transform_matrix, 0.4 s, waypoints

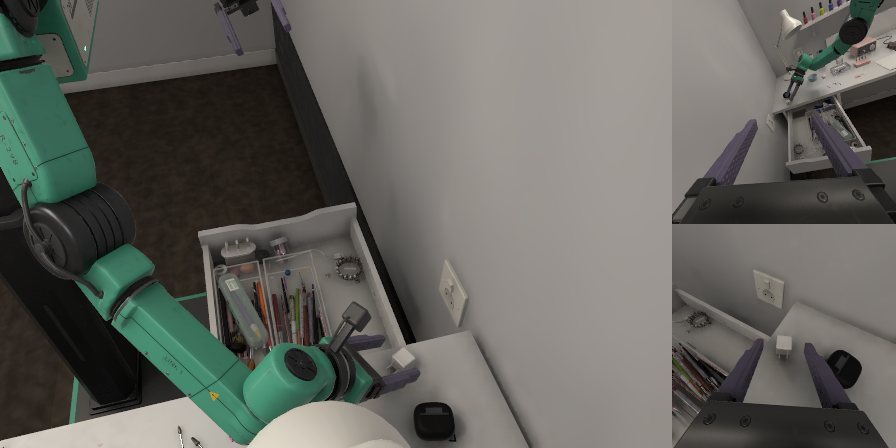R 456 -433 151, 70 33 -64, 43 -90 0, 60. L 372 72 408, 14 -94 -30, -95 -4 -32, 80. Camera 295 -789 820, 16 68 -72, 97 -24 -2
right matrix: 0.578 0.426 0.696 0.456 0.271 -0.905 0.329 -0.433 0.769 -0.002 -0.639 0.151; gripper: 0.060
left matrix: -0.292 -0.946 0.143 0.372 -0.325 -0.042 -0.945 0.072 0.899 -0.322 -0.295 0.408; gripper: 0.080

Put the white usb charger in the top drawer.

right matrix: 0.588 0.418 0.692 0.475 0.266 -0.908 0.323 -0.426 0.764 -0.006 -0.645 0.125
left matrix: -0.292 -0.946 0.143 0.372 -0.325 -0.042 -0.945 0.072 0.899 -0.323 -0.295 0.408
